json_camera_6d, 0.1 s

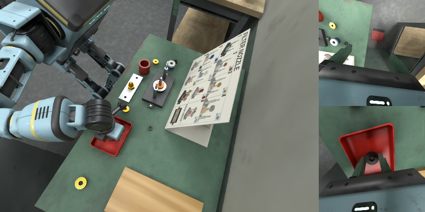R -188 115 626, -10 43 90, 92 38 -8, 37. L 98 -468 741, -10 43 90, 42 -80 43, 110. Base. Camera 650, 10 -43 -90
{"right": {"position": [-0.188, 0.115, 0.626], "rotation": [0.380, -0.817, 0.434, 0.920, 0.383, -0.083], "gripper": 0.037}, "left": {"position": [0.098, -0.468, 0.741], "rotation": [-0.900, -0.424, 0.101, 0.424, -0.797, 0.430], "gripper": 0.110}, "base": [0.000, 0.000, 0.000]}

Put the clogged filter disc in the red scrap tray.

{"right": {"position": [-0.188, 0.115, 0.626], "rotation": [0.380, -0.817, 0.434, 0.920, 0.383, -0.084], "gripper": 0.051}, "left": {"position": [0.098, -0.468, 0.741], "rotation": [-0.900, -0.424, 0.101, 0.424, -0.797, 0.430], "gripper": 0.110}, "base": [0.000, 0.000, 0.000]}
